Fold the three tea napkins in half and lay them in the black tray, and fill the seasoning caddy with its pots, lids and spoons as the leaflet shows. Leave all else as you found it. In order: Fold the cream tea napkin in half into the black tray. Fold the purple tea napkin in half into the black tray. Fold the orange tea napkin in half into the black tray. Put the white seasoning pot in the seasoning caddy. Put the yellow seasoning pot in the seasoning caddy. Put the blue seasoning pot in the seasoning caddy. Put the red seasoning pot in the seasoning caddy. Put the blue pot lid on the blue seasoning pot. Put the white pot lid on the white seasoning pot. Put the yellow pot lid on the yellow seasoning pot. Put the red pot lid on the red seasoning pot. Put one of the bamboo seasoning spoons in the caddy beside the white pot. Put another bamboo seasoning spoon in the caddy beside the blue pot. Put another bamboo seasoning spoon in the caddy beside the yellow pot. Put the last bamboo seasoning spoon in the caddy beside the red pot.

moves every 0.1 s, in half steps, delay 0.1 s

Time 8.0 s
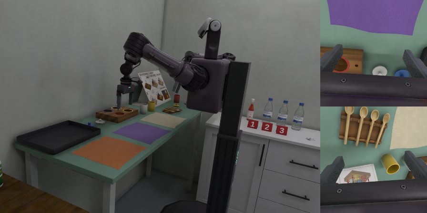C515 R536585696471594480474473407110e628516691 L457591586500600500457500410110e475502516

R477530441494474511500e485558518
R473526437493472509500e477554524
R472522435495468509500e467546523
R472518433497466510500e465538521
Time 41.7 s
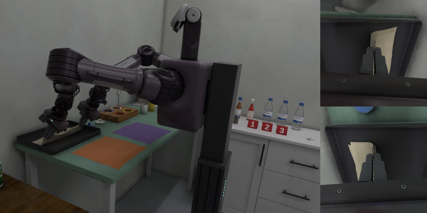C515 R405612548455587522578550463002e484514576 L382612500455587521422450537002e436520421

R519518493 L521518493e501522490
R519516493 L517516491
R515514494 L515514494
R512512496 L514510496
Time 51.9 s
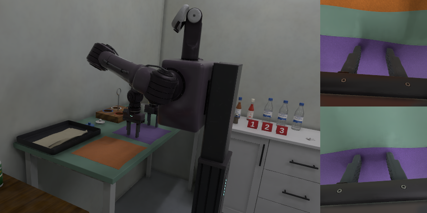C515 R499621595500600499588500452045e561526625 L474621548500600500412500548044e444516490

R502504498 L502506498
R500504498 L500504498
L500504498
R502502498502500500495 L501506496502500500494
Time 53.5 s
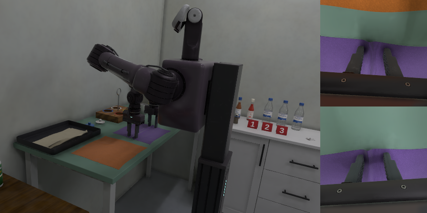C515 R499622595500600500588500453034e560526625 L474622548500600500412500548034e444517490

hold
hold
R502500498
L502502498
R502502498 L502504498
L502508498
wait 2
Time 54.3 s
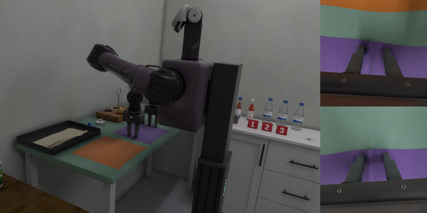C515 R499622595500600500588500452034e560526625 L474622548500600500412500548034e444517490

R502504498 L502506498
hold
hold
R502502498
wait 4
R502504498
hold
R502502498
hold
hold
hold
R502504498
hold
hold
R502502498
hold
hold
hold
R502504498
hold
hold
R502502498
hold
hold
R502504498
hold
hold
R502502498
hold
hold
R502504498
hold
hold
R502502498
hold
hold
R502504498
hold
hold
R502502498
hold
hold
R502504498
hold
hold
R502502498
hold
hold
R502504498
hold
hold
R502502498500500500494 L502506498500500500495
hold
L502506498500500500495
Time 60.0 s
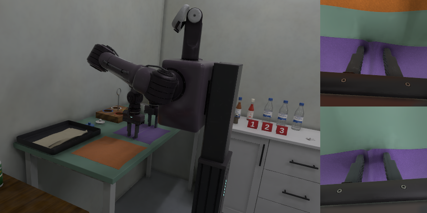C515 R499622595500600500588500453034e560526625 L474622548500600500412500548034e444517491

R502504498
hold
hold
R500502498500500500496 L500508498502500500495
hold
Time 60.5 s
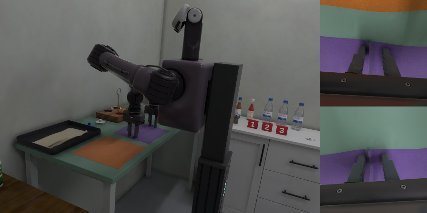C515 R499622595500600500588500453029e560526625 L474622548500600500412500548030e444517491

L502506498500500500500
R502504498
R502504498500500500495 L500506498500500500495
hold
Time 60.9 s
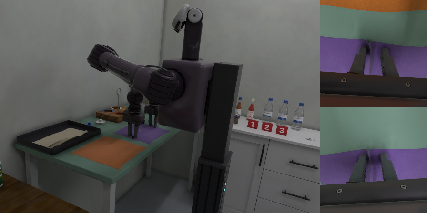C515 R499622595500600500588500453025e560526625 L474622548500600500412500548025e444517491

R500502498500500500495 L500506498500500500495
hold
R502504498500500500496 L501506496500500500495
hold
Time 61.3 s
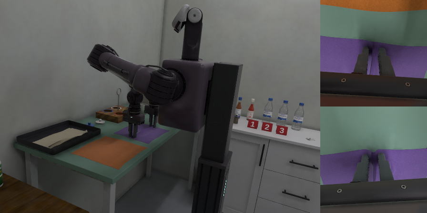C515 R499622595500600500588500453016e560526625 L474622548500600500412500548017e444517491

R502502498500500500496 L500506498500500500496
hold
R502504498500500500497 L498508498502500500497
hold
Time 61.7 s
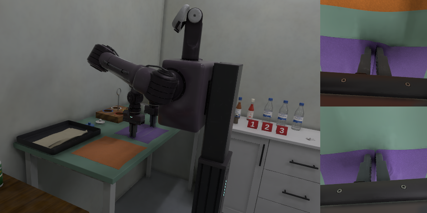C515 R499622595500600501588500453008e560526625 L474622548500600500412500548009e444517491

L497506496
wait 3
R500502498
hold
hold
R502504498
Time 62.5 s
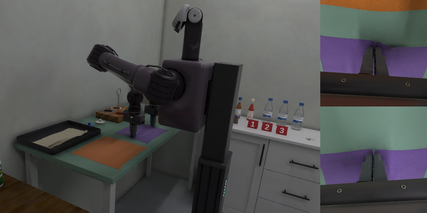C515 R499622595500600501588500453002e560526625 L474622548500600501412500548003e443517490

hold
hold
L498508498
hold
L497506496
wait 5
R502502498
hold
hold
R500504498
hold
hold
L498508498
hold
hold
L497506496
hold
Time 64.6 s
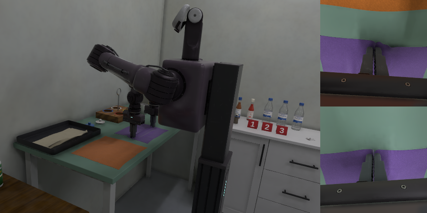C515 R499622595500600500588500453002e560526625 L474622548500600501412500548003e443517490

hold
R502502498
hold
hold
R502504498
hold
hold
L497508496
hold
hold
L497506496
hold
hold
hold
hold
hold
hold
L497508496
hold
hold
L497506496
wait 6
R502492498 L497496496
R502480498 L497484496
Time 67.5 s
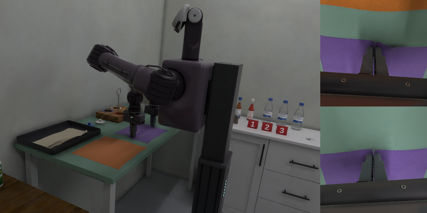C515 R499622595500600500588500453002e560526625 L474622548500600501412500548002e443517490

R500466500 L500468498500500500495
R500454498 L502456498
R501452496 L502450498498498502500
R500452498 L500452498
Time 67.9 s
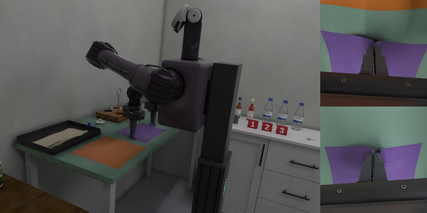C515 R499614595500600500588500453002e562526625 L474615548500600500412500548002e443514488

R498454500 L500454498
R498456498 L498456498
R495456497500500502500e501478496 L495456497500500502500e504472489
R493456497e501468494 L493456495503498504500e506470489
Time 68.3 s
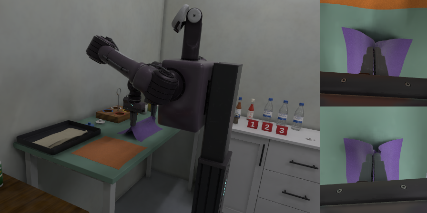C515 R499605595500600500588500452002e564524624 L473605549499600500412500547002e444509486

R489456496503498504500e495468495 L489456494
R485456494503498504500e491472495 L487458492501498504500
R481458493503498504500e487468494 L483458492501498504500e510466484
R477458493503498504500 L480458491503500504500e515458480
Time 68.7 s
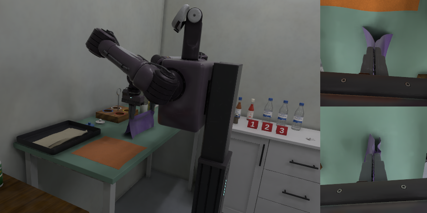C515 R496595595497600501588503453002e564518623 L470596548496600501411496546002e445503483

R475458492503498504500 L478458489503500504500e511462476
R474460490503498504500 L478460489503498504500e507474479
R474464490 L478464489501498504500
R476470491501498504500e482470488 L478470489501498504500
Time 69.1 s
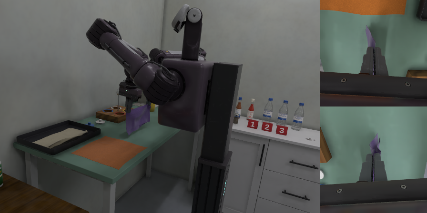C515 R490586593494600503589507455002e560511622 L466587546494600503411493545002e447495477

R481476495e490470489 L485476492
R487482496e491478491 L491484493500500502500
hold
hold
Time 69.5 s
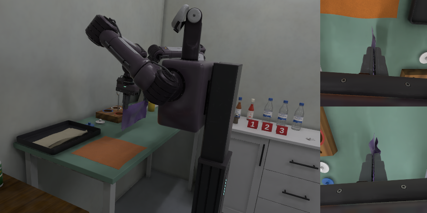C515 R486582593493600503589508456002e558505620 L462582545492600503411492544002e448492474

hold
hold
R501498496
L499500496
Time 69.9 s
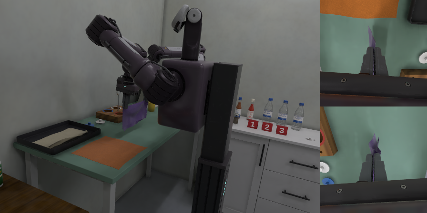C515 R486582593493600503589508456002e558505620 L462582545492600503411492545002e448492474

hold
L501500496
hold
hold
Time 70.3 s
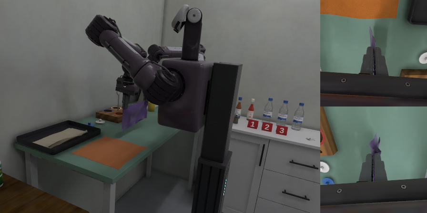C515 R486582593493600503589508456002e558505620 L462583545492600503411492544002e447492474

hold
hold
hold
hold
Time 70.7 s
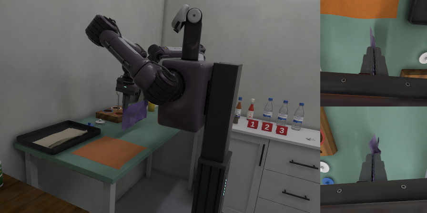C515 R486582593493600503589508456002e558505620 L462583545492600503411492544002e447492474

hold
hold
R499498496 L499498496
R490498487502500502500 L490498487502500502500
R478496477503500504500 L478496475
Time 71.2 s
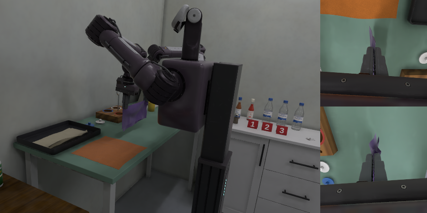C515 R486582592493600503589508456002e558505620 L462582545492600503411491545002e447492474

R462496463503500504500 L464496463503498504500
R451496457503500506500 L453496454503498506500
R445496455503498506500 L449494453503498506500
R445496457503498506500e440470476 L449494455503498506500
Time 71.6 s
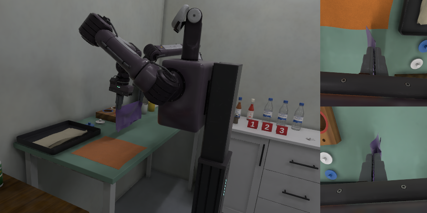C515 R476581585489599505589512456002e549500617 L453582537489599505411488543002e444492465

R448496459503498508500e439472472 L449496457503500508500
R448496459503500508500 L448496459503500508500
R446496461503500506500 L448496459503498506500
R444498462503498506500 L446498461503498506500e497502454
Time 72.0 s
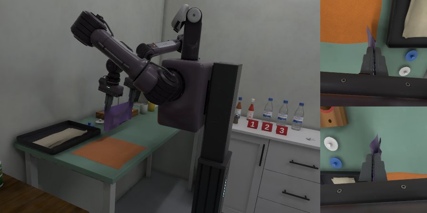C515 R464581576485599508589517457002e536494612 L441581528484598507411483542002e442492454

R442498464503498508500 L444498464503500506500e500502456
R442498466503500508500 L444498464503500506500e498508458
R445498468503500506500 L444496466503498508500e498510460
R445498468503498506500 L445498468503498508500e499510464
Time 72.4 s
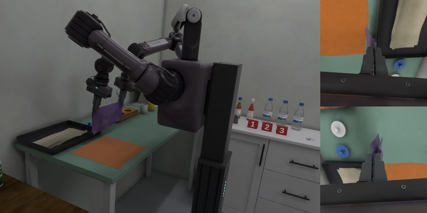C515 R451581569480598510588522458002e523492605 L429581520480598510412478542002e442493443

R441498470505498507500 L443498468503498508500e499510466
R439498472505500509500 L441498470503500510500e499510466
R439500472503500510500 L439500470503500510500e498512472
R439500472503500510500 L439500472503500510500e498514472
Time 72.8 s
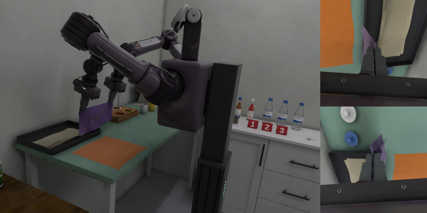C515 R438581562475596513587528459002e512491597 L415581514475596512413472540002e442495435

R436500475503500510500 L438500475505500509500e499514476
R436502479503500510500 L436502477505500509500
R437502481503500510500 L435502481503500510500
R437502485505500509500 L435502485503500510500
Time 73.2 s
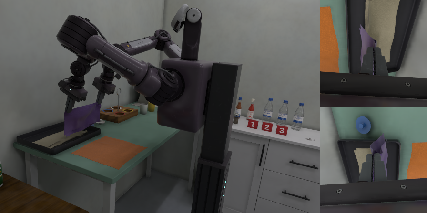C515 R423581557469594515585534460002e503492589 L401581508469594515415465539002e442498428

R438504489505500509500 L435502487503500510500
R438504493503500510500e468516460 L438502491503500510500
R439504497503500510500e470518462 L439504497503498510500
R439506501503500510500e469522466 L439508501503498510500e483526509
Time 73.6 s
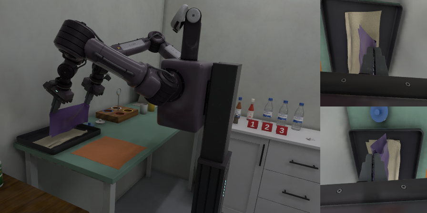C515 R408583554463591518583541461002e495496580 L386583506463591518417459538002e441501427

R438510505503500510500e467528466 L438510505503500508500
R439514509503500510500e469532466 L438514507505500507500
R445516510503498508500 L443514508503500508500
R453512511503498508500 L453512509503500508500
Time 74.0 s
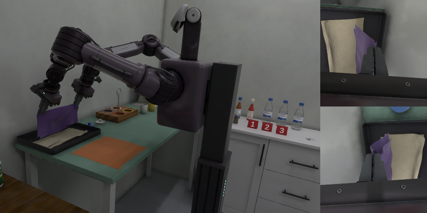C515 R394586555458588520580547463002e489501573 L372586506458588520419453537002e438506429

R465508509503500506500 L465508509503500508500
R479506509 L477504507
R492500503500500502500 L490500503
R500498502500500502500
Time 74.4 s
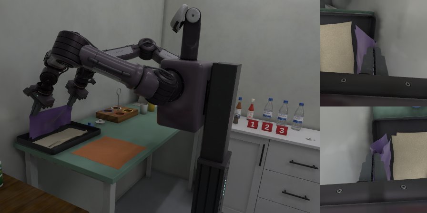C515 R386588557455587522579550464002e485506568 L364588508455587522421450536002e436508432

hold
hold
R504500501
hold
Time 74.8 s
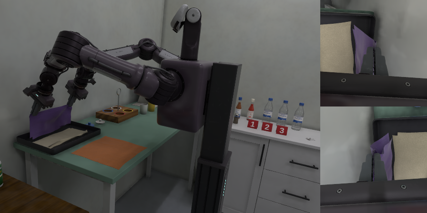C515 R386587557455586522579550464002e485506568 L364588508455586522421450536002e436509432

R505500503
R507500505 L505496503
hold
R505498503
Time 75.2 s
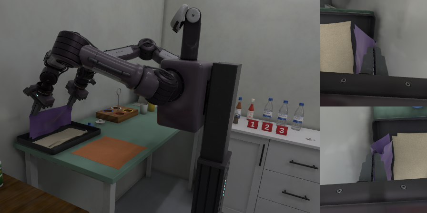C515 R386588557455587522579550464002e485506569 L364588509455587522421450536002e436508433

hold
hold
hold
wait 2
R506504499 L504504499
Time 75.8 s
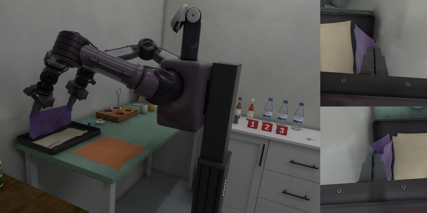C515 R386588557455586522579550464002e485506569 L364588509455587522421450536002e436508433

R508510499 L506512499
R510518497 L510518497
R511520494 L511522494
R517520493 L517522491e493524493
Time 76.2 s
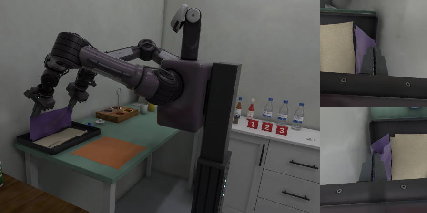C515 R387590557455587522579550464002e485507569 L365590508455586522421450536002e435509432

R521520493 L521520491e494524489
R523520493 L523518491
R523520493 L523518493
R523518493 L521518493
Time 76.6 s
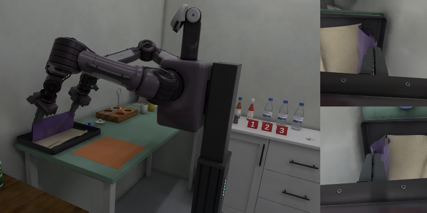C515 R391596554455586522578550464002e485508571 L369596506455586522421450536002e435513429

R523518493 L521518491
R523518493 L523518491
R523518491 L523518491
R523516493 L523518491
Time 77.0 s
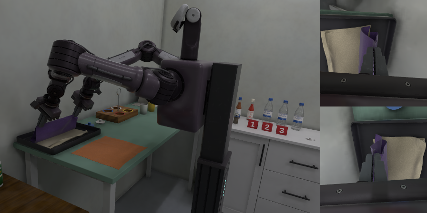C515 R395600552455586522578550464002e485508573 L373600504455586522421450536002e435515426

R523518493e500504500 L523518493
R523518493e498504498 L523516493e499524490
R523518493e498506500 L523516491e498524488
R523518491 L521518491
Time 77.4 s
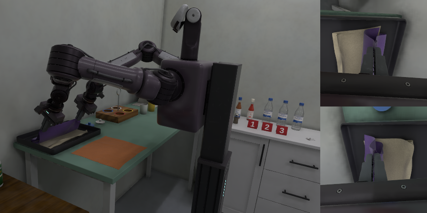C515 R400604551455586522578550464002e485509574 L377604502455586521421450536002e436518422

R523518491 L521518491
R521518493 L523518493
R523518493 L523518493
R523518493 L521518491
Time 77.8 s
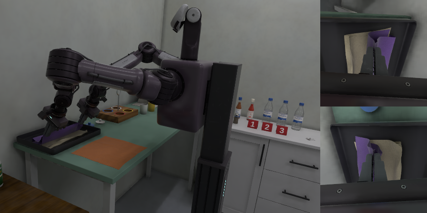C515 R404609548455586522579550464002e485510574 L382609500455586522421450536002e436520420

R523518493 L521518491
R521518493 L523518491
R521518493 L521518493
R519518493 L519516493
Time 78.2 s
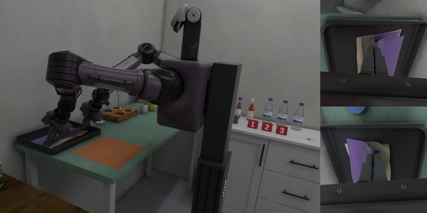C515 R408613546455586522578550464002e485512575 L386613498455586522421450536002e437522417

R517514493 L517514493
R516510496 L514510496
R510506499 L510506497
R506502499
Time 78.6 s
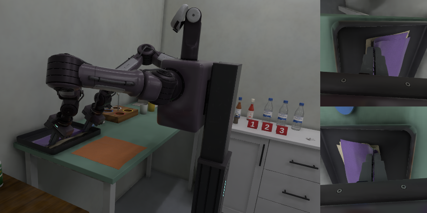C515 R411616545455586522579550464002e484513575 L389616497455586521421450536002e438524416

R504500499
hold
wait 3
R502496502
hold
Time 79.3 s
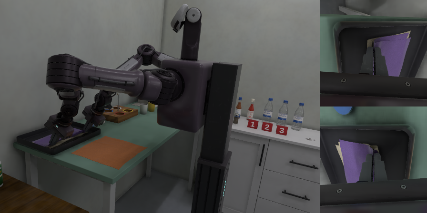C515 R412617545455587522579550464002e484513575 L389617497455587522421450536002e438524416

hold
hold
R504494501498500500512 L506494501498502500513
R506490501498500500526e502494500 L508490501498502500527
R508488499e501492496 L508488499
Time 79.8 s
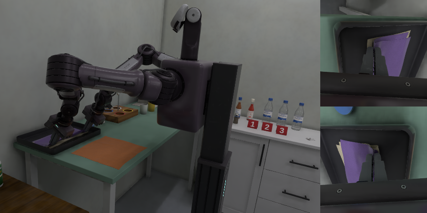C515 R412616545455587521579550463002e485513576 L389616497455587521422450537002e438524416

R510490497 L510490497
R508494497 L508492497
hold
L502498502
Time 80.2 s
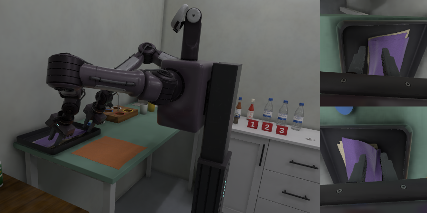C515 R413614544455587521579550463028e485511575 L390614496455587521422450537029e438524414

hold
hold
hold
R510486497 L510486499
R517474493500500500505 L518474495500498500505
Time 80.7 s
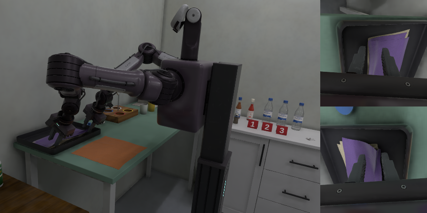C515 R413615545455587521579550463028e485511575 L390615496455587521422450537029e438524415

R525458490497500496500 L525458490497498496500
R532450487495500493508 L532448487495500493507e509474493
R538452486494500489500 L538452484494500489500
R544464485494500487504 L542464484494500485500
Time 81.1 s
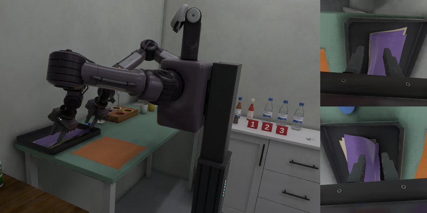C515 R417607542457588519580547463034e488506577 L395607494457588520420453537036e440520412

R550474485494500485500e513482508 L550474485491500483500
R558480483493500483500e514484510 L559480485491500483504
R566484482491500481500e514488514 L566484484491500483500
R570488484491500481504 L570488484491500483500
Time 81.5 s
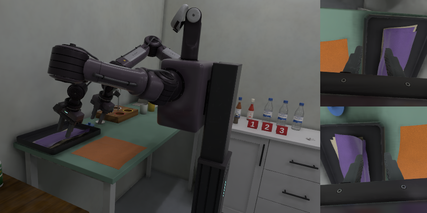C515 R428600538467593515585536461038e492501580 L406600490468594515415465540040e442517410

R568492484491500483500 L571492486491500483500
R568496484491500483500 L571496486491500483504
R566500484491500483500 L568500484491500483500e503484504
R564502483494502485503 L564500485493500483500e505476507
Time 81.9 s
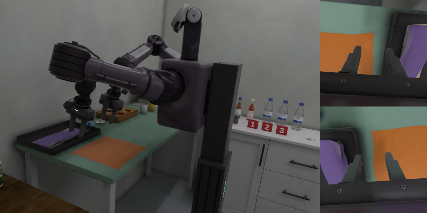C515 R443599535480598509589522459042e495500585 L421599487480598509412478541044e443516410

R564504481494500485500 L564502483493500483500e505480503
R564506481492500485500 L564506483492500485500
R558508483494500485500 L560508485492500487500
R551508487494500487500 L553508488494500489503
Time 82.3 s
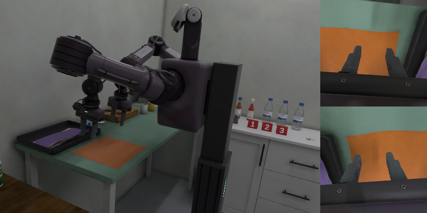C515 R457600530492600503590509458045e496501588 L434600483492600503410491542044e444512410

R539506490495500491500e503504504 L539506490497500490500
R527504494497500494500 L527504492497500492500
R516502496 L516500496
hold
